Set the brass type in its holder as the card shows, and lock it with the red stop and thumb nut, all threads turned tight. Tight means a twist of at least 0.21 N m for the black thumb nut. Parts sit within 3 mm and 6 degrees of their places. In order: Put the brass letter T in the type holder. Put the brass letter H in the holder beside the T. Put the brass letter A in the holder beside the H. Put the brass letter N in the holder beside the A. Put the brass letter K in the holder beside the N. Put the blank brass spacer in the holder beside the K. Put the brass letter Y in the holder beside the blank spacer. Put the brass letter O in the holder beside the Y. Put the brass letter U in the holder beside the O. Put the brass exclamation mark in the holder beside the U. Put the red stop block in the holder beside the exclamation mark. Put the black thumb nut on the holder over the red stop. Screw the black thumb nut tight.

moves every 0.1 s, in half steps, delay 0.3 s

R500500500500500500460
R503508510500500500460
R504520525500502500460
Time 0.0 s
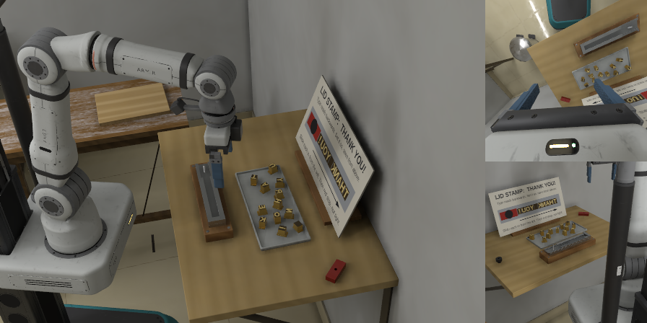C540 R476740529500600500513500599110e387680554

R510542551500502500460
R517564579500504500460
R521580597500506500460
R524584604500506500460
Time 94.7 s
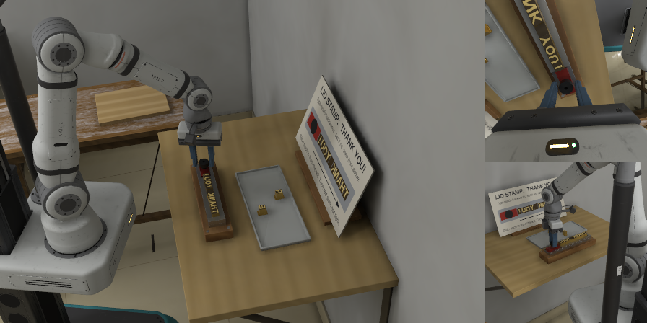C540 R457796599500600500400500499034e390681567

R500500500499380502500
R500498500500404500500
R500498500500434500466
R500500500500466500500
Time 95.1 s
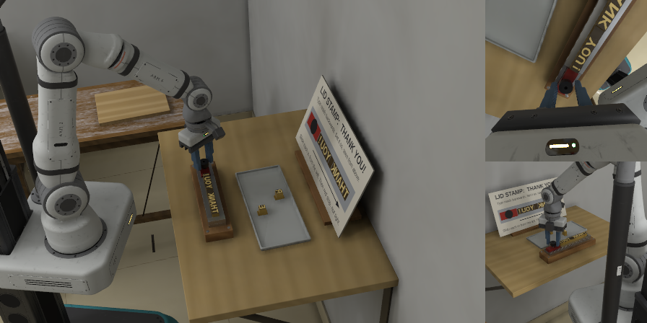C540 R457796599500600500438500421034e390681567

hold
hold
R500500500500508500500
R500500500500548500500
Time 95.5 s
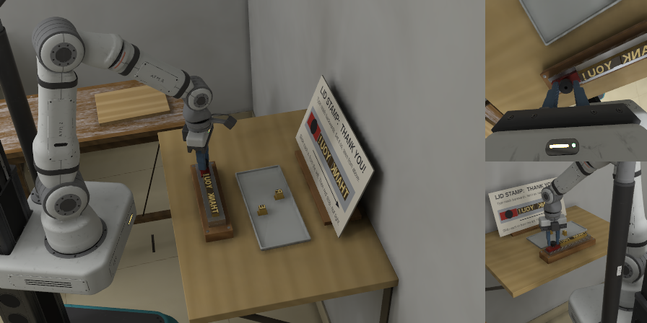C540 R457796599500600500484500401027e390681567

R500500500500592500500
R500500500500618500500
R500502500500624500500
R500502500500626500500
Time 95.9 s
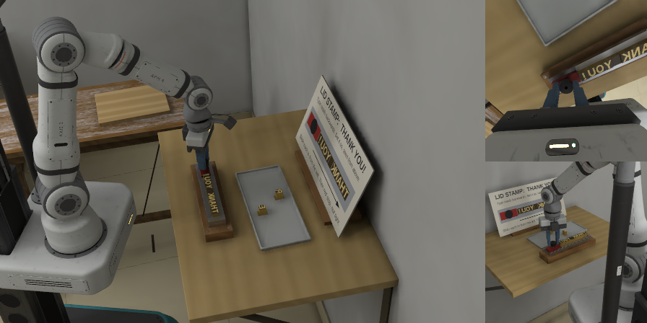C540 R457796599500600500473500404026e390681567

R500502500500626500500
R500502500500626500500
R500502500500626500500
R500502500500626500500
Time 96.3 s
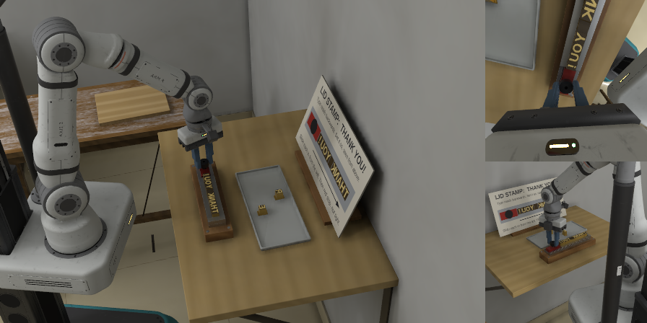C540 R457796599500600500410500457026e390681567

R500502500501626498500
R500502500501626498500
R500502500500626500500
R500502500500626500500
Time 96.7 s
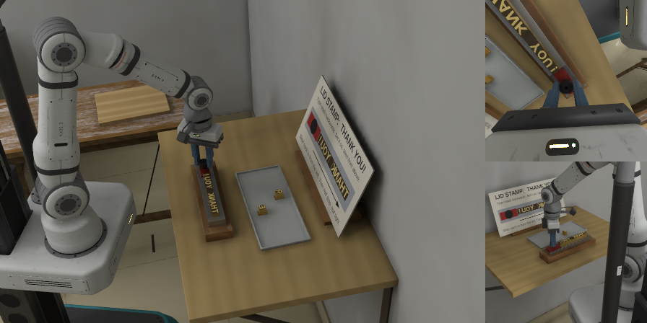C540 R457796599500600500410500543026e391681567

R500502500500626500500
R500502500500626500500
R500502500500624500500
R500502500500624500500
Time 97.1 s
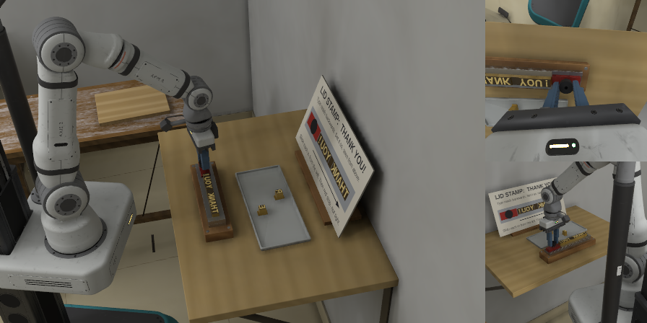C540 R457796599500600500477500597026e390681567

R500502500501626498500
R500502500501626498500
R500502500501626498500
R500502500502626501500
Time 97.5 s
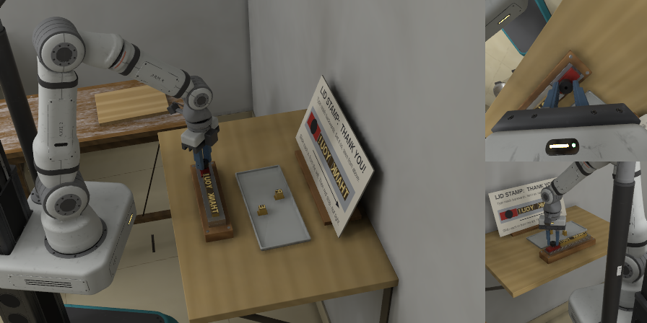C540 R457796599500600499560500580026e391681567

R500502500501626498500
R500502500500626500500
R500500500500622500500
R500500500500596500500
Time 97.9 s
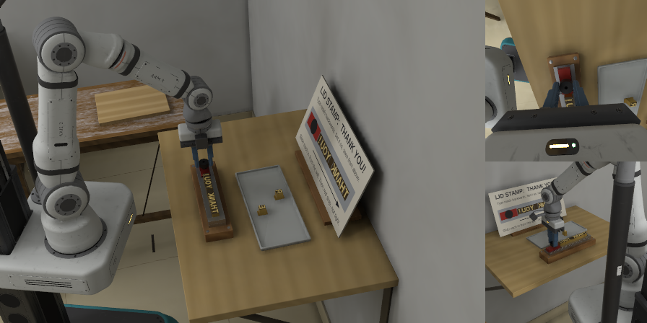C540 R457796599500600500600500503026e391681567

R500500500501566498500
R500500500500534500500
R500500500500512500500
hold
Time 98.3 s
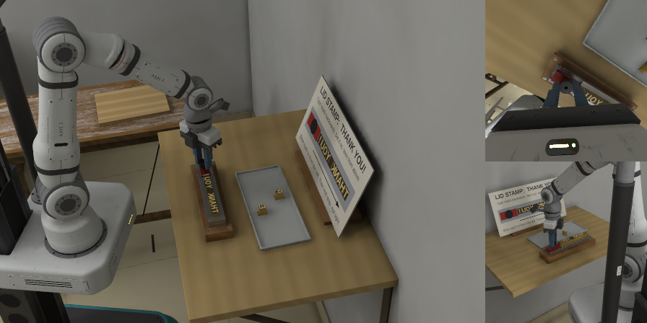C540 R457796599500600500571500429026e391681567

hold
R500500500500500500510
R500500500500500500508
hold
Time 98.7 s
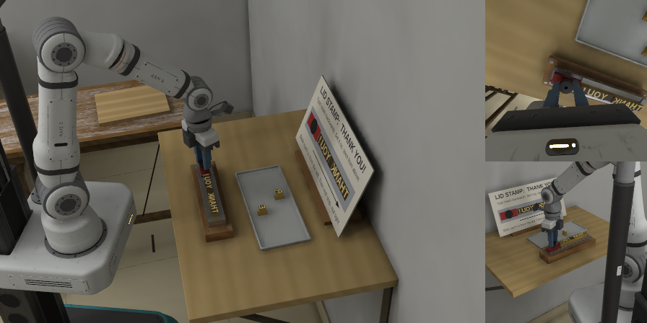C540 R457796599500600500559500419026e390681567

hold
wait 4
R500500500500474500500
R500500500500428500500
R500498500500392500500
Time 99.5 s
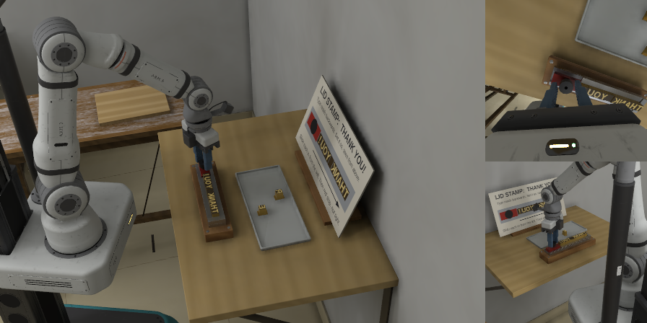C540 R457796599500600500559500420034e391681567

R500498500500378500500
R500498500500376500500
R500500500500376500500
R500500500500374500500
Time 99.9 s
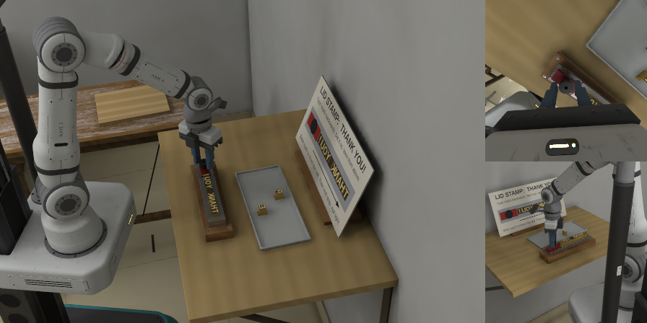C540 R457796599500600500587500451034e390681567

R500500500500374500500
R500500500500374500500
R500500500500374500500
R500500500500374500500
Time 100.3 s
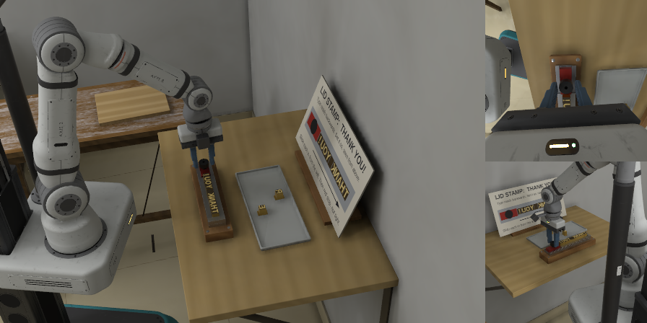C540 R457796599500600500593500537034e390681567

R500500500498374499500
R500500500498376499500
R500500500499376502500
R500498500499374502500
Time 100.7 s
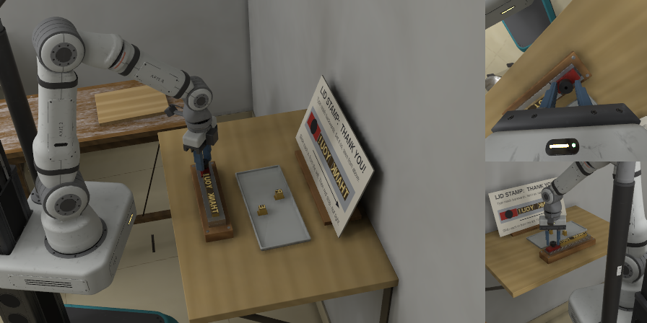C540 R457796599500600501530499595034e390681567

R500500500500374500500
R498500499500374500500
R498500499500374500500
R500500500500374500500
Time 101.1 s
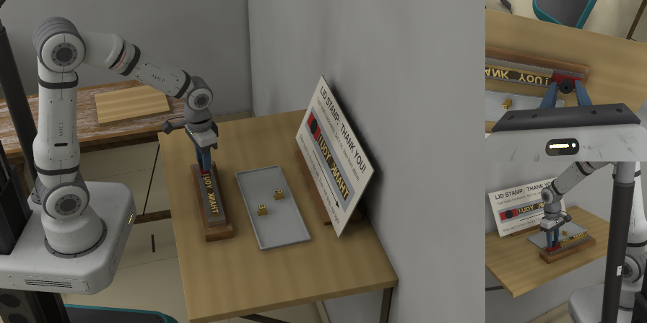C540 R457796599500600500445500584034e391681567

R500500500500374500500
R500500500498374499500
R500498500498374499500
R500498500500376500500
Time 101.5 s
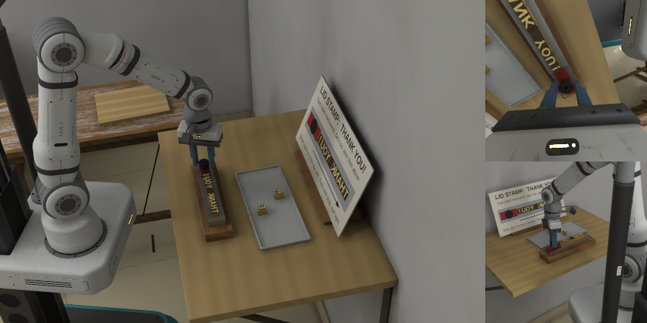C540 R457796599500600500400500510034e390681567

R500500500500376500500
R500500500500390500500
R500500500500418500500
R500500500500452500466
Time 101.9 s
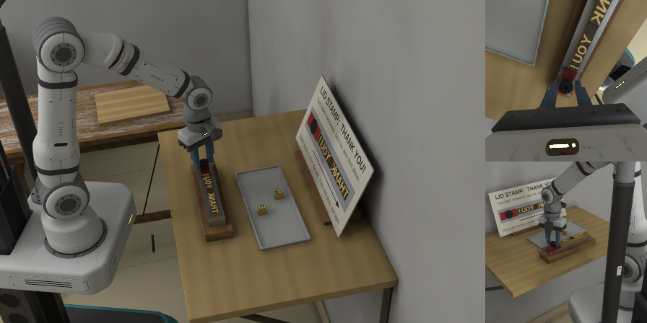C540 R457796599500600500430500429034e390681567

R500500500500478500500
hold
hold
hold
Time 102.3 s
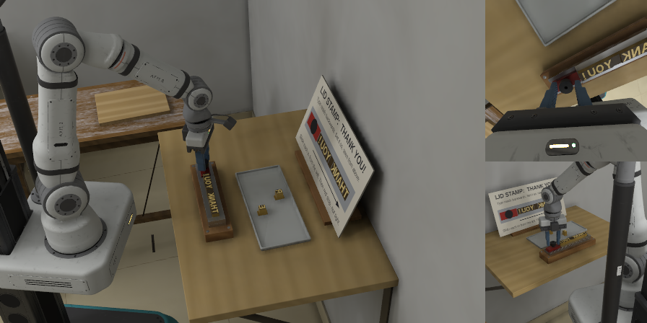C540 R457796599500600500482500402034e390681567

hold
R500500500500526500500
R500500500500572500500
R500500500500608500500
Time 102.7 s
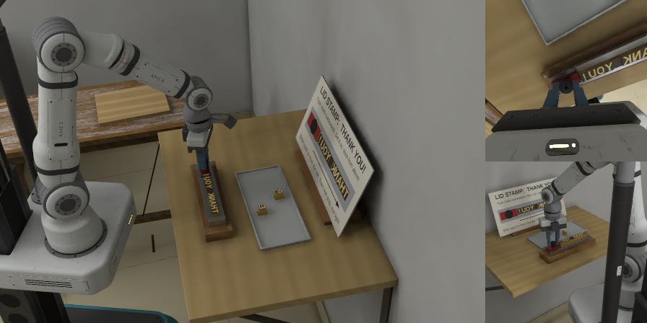C540 R457796599500600500485500401026e390681567

R500500500500622500500
R500500500500624500500
R500500500500626500500
R500500500500626500500
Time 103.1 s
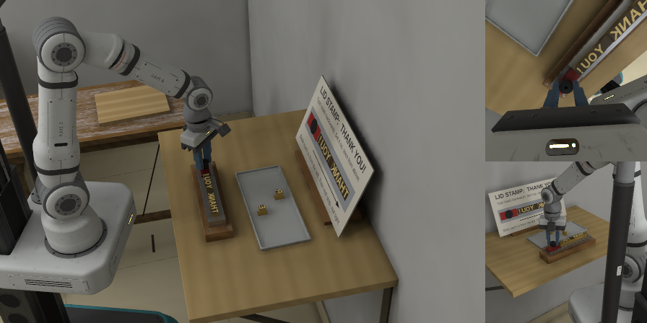C540 R457796599500600500437500422026e390681567

R500500500501626498500
R500500500501626498500
R500500500500626500500
R500500500500626500500
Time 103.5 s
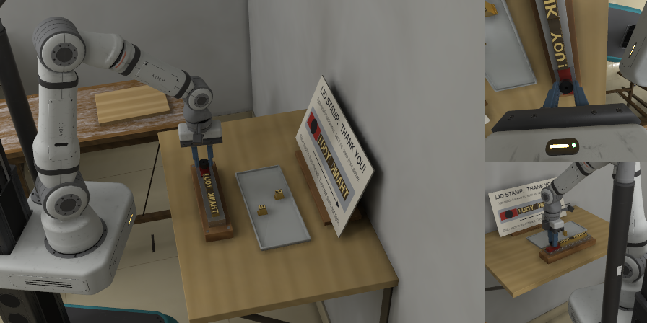C540 R457796599500600500400500500026e391681567

R500500500500626500500
R500500500500626500500
R500500500500626500500
R500500500500626500500
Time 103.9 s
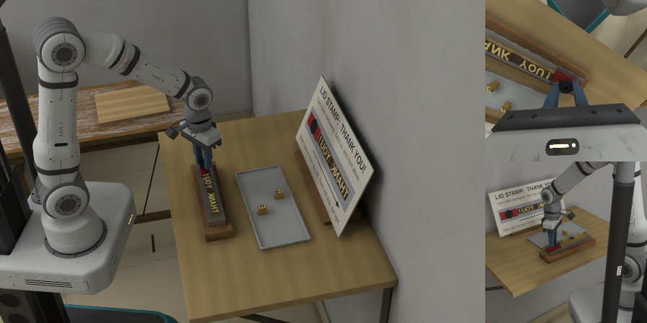C540 R457796599500600500437500578026e390681567

R500500500500626500500
R500500500501626498500
R500500500501626498500
R500500500501626498500
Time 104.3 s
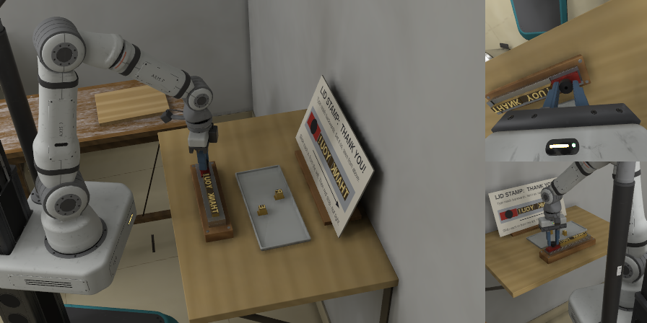C540 R457796599500600500521500598026e391681567

R500500500501626498500
R500500500501624498500
R500500500501624498500
R500500500500626500500
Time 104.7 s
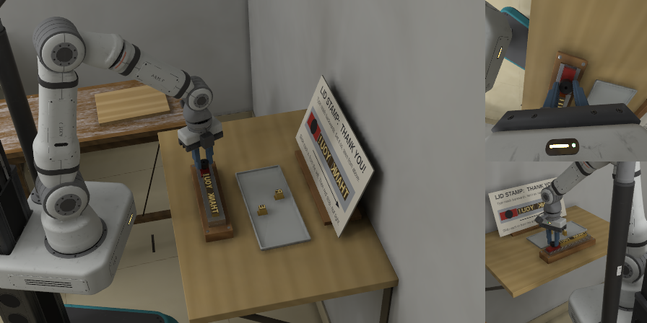C540 R457796599500600500589500545026e391681567

R500500500500626500500
R500500500500610500500
R500500500501582498500
R500500500501550498500
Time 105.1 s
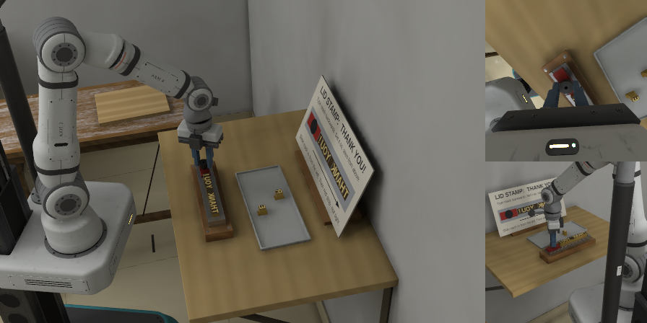C540 R457796599500600500591500460026e391681567

R500500500500522500500
hold
hold
R500500500500500500510
